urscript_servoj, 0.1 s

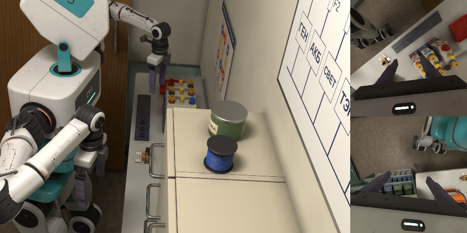R joints 112 74 -80 139 -61 105 -110, 261 -270 289, 0 0 -100, 0 100 0, 128. L joints 42 109 -34 128 106 -89 14, 281 423 236, 0 1 -100, 22 97 1, 78. Torso joints 394. Base. Camera 626 -1148 1253, -13 80 -59, 97 22 9
servoj([1.9593, 1.2904, -1.3983, 2.4327, -1.0733, 1.8303, -1.9216]) # right
rq_move(0) # right
servoj([0.7281, 1.8955, -0.5881, 2.2412, 1.8499, -1.5518, 0.2405]) # left
rq_move(101) # left
set_torso([0.394])
set_base([0.000, 0.000, 0.0000])

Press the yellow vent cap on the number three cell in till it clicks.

servoj([1.9579, 1.2904, -1.3994, 2.4334, -1.0756, 1.8283, -1.9221]) # right
servoj([0.8308, 2.0597, -0.6445, 2.3622, 1.9703, -1.5110, 0.2185]) # left
rq_move(74) # left
set_base([0.000, 0.000, -0.0002])
